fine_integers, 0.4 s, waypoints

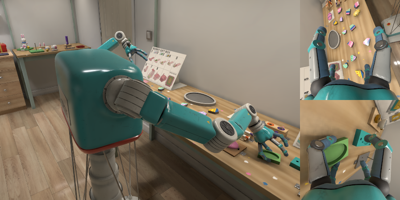R 640 -453 41, 34 -65 -68, -40 -75 53, 87, tips 0 -49 123, 51 0 123, 0 51 123, -51 0 123. L 420 401 272, 32 -70 -64, -90 -43 1, 126, tips 0 73 123, 73 0 123, 0 -73 123, -73 0 123. Base. Camera -201 -778 615, 46 78 -42, 86 -51 1
63977,-45316,4069,23731,-3574,6178,8656,0,-4895,12323,5101,0,12310,0,5101,12310,-5107,0,12310,41990,40094,27244,21089,-13311,9718,12610,0,7273,12311,7282,0,12307,0,-7282,12307,-7281,0,12308,0,0,0

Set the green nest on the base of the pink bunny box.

63603,-45019,3676,23736,-3550,6190,8245,0,-5140,12328,4134,0,12307,0,4133,12307,-4527,0,12305,41977,40098,27247,21086,-13314,9728,12610,0,7273,12311,7282,0,12307,0,-7282,12307,-7281,0,12307,-81,-1,3
